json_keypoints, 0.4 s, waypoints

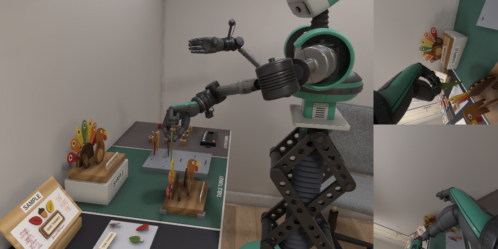R 470 -200 458, 16 99 -1, 99 -16 -5, 96, tips 15 -12 123, 21 106 124, 4 106 125, -13 107 122, -28 104 102. L 458 363 200, 5 76 -65, -100 1 -6, 0, tips 15 -39 124, 24 -52 125, 7 -51 125, -10 -43 56, -22 -42 51. Base. Camera 202 1407 589, 19 -93 -30, -98 -21 5
{"right": {"points": [451.3, -318.1, 459.4, 413.1, -190.4, 460.7, 527.5, -208.8, 455.1], "thumb": [14.9, -12.0, 123.1], "index": [21.1, 105.7, 124.2], "middle": [3.9, 106.3, 125.3], "ring": [-12.5, 106.7, 121.6], "little": [-28.1, 104.4, 102.2]}, "left": {"points": [452.4, 272.4, 277.7, 448.1, 363.5, 199.0, 468.0, 363.3, 200.2], "thumb": [15.4, -38.9, 123.7], "index": [24.0, -52.3, 124.6], "middle": [7.2, -51.3, 125.2], "ring": [-10.0, -43.1, 55.8], "little": [-22.0, -42.2, 50.7]}, "base": [0.0, 0.0, 0.000]}

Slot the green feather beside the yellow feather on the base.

{"right": {"points": [451.6, -318.3, 459.9, 413.5, -190.6, 461.1, 527.9, -209.1, 455.4]}, "left": {"points": [435.4, 292.0, 262.9, 430.3, 384.1, 185.5, 450.3, 383.9, 186.6], "thumb": [17.4, -55.7, 116.8], "index": [21.5, -45.0, 121.7], "middle": [5.2, -42.8, 120.0], "ring": [-10.2, -43.3, 55.7], "little": [-21.4, -41.8, 51.0]}, "base": [0.3, -0.2, 0.000]}
